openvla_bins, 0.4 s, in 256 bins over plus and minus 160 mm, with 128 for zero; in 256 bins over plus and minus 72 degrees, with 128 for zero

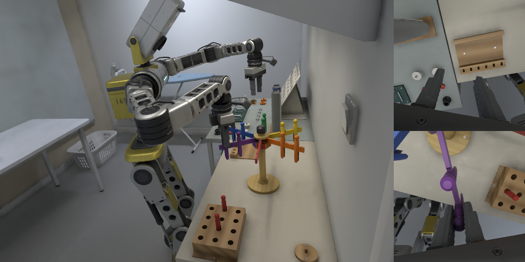R 102 40 892, 14 91 40, 19 37 -91, 14. L 284 -190 1195, 14 91 40, -67 38 -63, 45. Base. Camera 628, -13 -91 -40

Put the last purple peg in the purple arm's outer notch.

127 123 126 128 128 127 58 128 128 128 128 128 128 103 128 128 128
